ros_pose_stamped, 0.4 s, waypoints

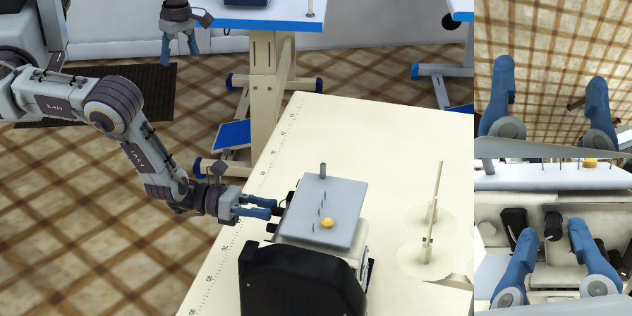R 543 -351 1013, 94 -34 0, -33 -91 25, 29. L 369 33 1164, -1 -11 -99, -77 -64 7, 72. Base. Camera 482 -1351 1855, 1 81 -58, 100 -3 -4
right_pose: {position: {x: 0.5435, y: -0.3507, z: 1.0130}, orientation: {x: 0.705, y: -0.036, z: 0.677, w: 0.209}}
right_gripper: {position: 0.0292}
left_pose: {position: {x: 0.3689, y: 0.0333, z: 1.1640}, orientation: {x: 0.904, y: -0.424, z: 0.019, w: 0.050}}
left_gripper: {position: 0.0720}
base: {forward: 0.0000, left: 0.0000, turn_left: 0.000}

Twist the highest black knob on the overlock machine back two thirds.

right_pose: {position: {x: 0.5519, y: -0.3542, z: 1.0128}, orientation: {x: 0.706, y: -0.036, z: 0.676, w: 0.208}}
left_pose: {position: {x: 0.3688, y: 0.0333, z: 1.1639}, orientation: {x: 0.904, y: -0.423, z: 0.019, w: 0.050}}
base: {forward: 0.0003, left: -0.0003, turn_left: 0.000}
